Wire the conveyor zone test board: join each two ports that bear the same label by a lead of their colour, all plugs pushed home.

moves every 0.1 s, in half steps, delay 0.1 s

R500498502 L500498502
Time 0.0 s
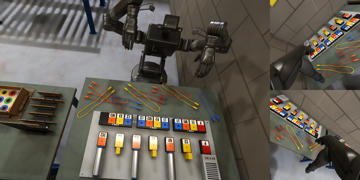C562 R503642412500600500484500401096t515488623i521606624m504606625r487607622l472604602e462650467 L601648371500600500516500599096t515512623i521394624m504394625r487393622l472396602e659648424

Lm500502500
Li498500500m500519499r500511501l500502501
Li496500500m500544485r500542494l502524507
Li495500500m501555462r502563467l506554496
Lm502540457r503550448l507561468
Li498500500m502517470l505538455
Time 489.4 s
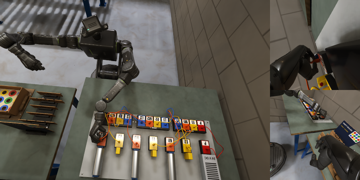C562 R351690390520597517566500425012t517528606i517566608m506543574r490540566l479539559e300689456 L462717273552547429581500559000t515464606i518443609m506455562r490458556l478458551e503677383

hold
hold
L505524503
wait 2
L503510504t506481488i505521485r500499499
L503500504500500500500t505485491i504517488
L503494504t504489494i503514491
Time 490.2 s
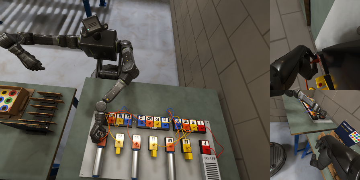C562 R351690390520597517566500425012t517528606i517566608m506543574r490540566l479539559e300689455 L463718273552547429581500559001t515464606i518442609m506455562r490458556l478458551e504678382

L503490504t503490495i502512493
Lt503492496i502510494
Lt502492496i502509494
Lt501493496i502508495
Lt501494497
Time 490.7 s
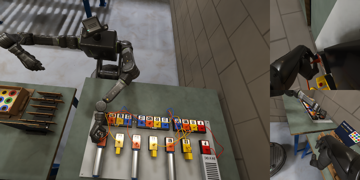C562 R351690390519597517566500425012t517528606i517566608m506543574r490540566l479539559e300689456 L463718273552547429581500559001t517465606i518443609m506455562r490457555l478458551e504677383

L503494504i501507496
Lt500494497
hold
Lt500497499i501504498
L503498504t501500500i501500500
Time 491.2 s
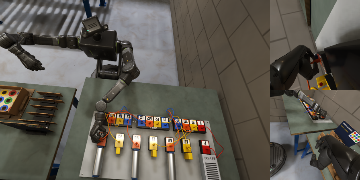C562 R351689390519597517566500425012t517528606i517566608m506543574r490540566l479539559e300689456 L463717273552547429581500559002t517466606i518443609m506455562r490457555l478458551e504677383

Lt500501500i500499500
Lt500501500i500498500
L497496510t499503500i499498499
L487486522i500498500
L480464537502500501500t499506500i499492499m500501504r500501504l500502503
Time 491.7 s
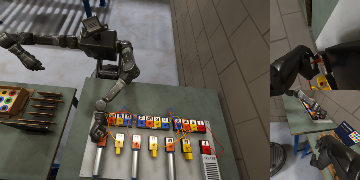C562 R351690390520597517566500425012t517528606i517566608m506543574r490540566l479539559e300689456 L462716275552547429581501559006t517468607i518440609m506455562r490457555l478458551e504676383

L477436551504500502500t500503500i499494499m500502507l500501503e506450519
L490416553510500507500m500501508r500502507l501502505e513440529
L508410546522498515500m500500507r500501503l501501503
L530416544530498521500m500500505r500500502
L544426551532498525500r500500502l500500502
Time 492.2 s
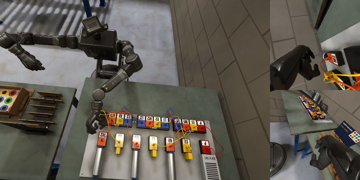C562 R351690390520597517566500425012t517528606i517566608m506543574r490540566l479539559e300689456 L460699286549557434580500560012t517472607i517434608m506456572r490459562l478460556e508664389

L541446547526498520500
L522474527m500500501r500500502
Lr500500502l500500502
hold
Ll501500501
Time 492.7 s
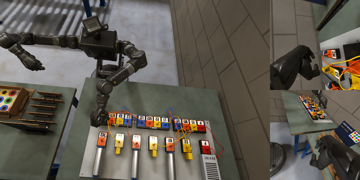C562 R351690390520597517566500425012t517528606i517566608m506543574r490540566l479539559e300689456 L465691293543571444580500560012t517472607i517434608m506457574r490459565l478460558e516660393

L503498504r500501501
Ll501501501
L516488517506500505500t499506501i499495500
L540472542519498516500t499511502i499489500
L558458562527496522500t498514506i498485506e554490531
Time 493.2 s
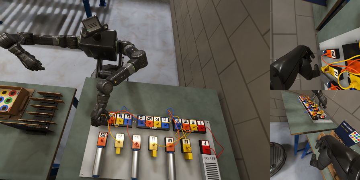C562 R351690390520597517566500425012t517528606i517566608m506543574r490540566l479539559e300689456 L467690296541574446579500561016t517475607i517431608m506457574r490460566l479461560e517660394

L563454571531498524500t497515512i498484514e553490533
L562454573532498525500t498511511i499489512
L561454570532498525500
L563456571532496525500t499502502
L563456571531496524500t500500501
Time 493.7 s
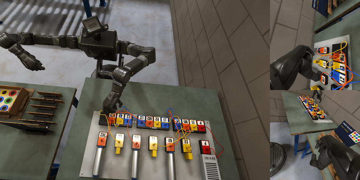C562 R351690390520597517566500425012t517528606i517566608m506543574r490540566l479539559e300689456 L482679314524592469578501563044t514493620i515412622m506457574r490460566l479461560e531659402

L563458571531496524500t501502501e535500528
L563456571531498527500e531498527
L563458571531498527500
L561456570531498524500
L561458570531496524500
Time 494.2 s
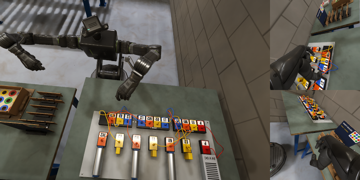C562 R351690390520597517566500425012t517528606i517566608m506543574r490540566l479539559e300689456 L497669333502600495576501565045t515495621i515412622m506457574r490460566l479461560e541659410

L561458570532496525500
L555464565529498523500
L544470551521498517500
L526480533513498511500
L513490515e500494504
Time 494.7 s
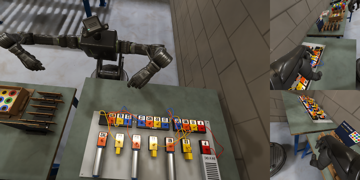C562 R352690390519597517566500425012t517528606i517566608m506543574r490540566l479539559e300689456 L509660349484597517575501567045t515495621i515412622m506457574r490460566l479461560e547661414

hold
Lt499500500
hold
hold
hold
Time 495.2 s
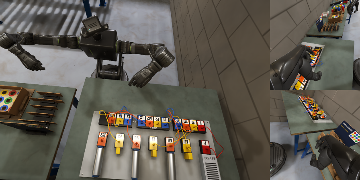C562 R352690390519597517566500425012t517528606i517566608m506543574r490540566l479539559e300689456 L510660350482597519575500567045t514495621i515412622m506457574r490460566l479461560e547660415

hold
L499498502
hold
hold
hold
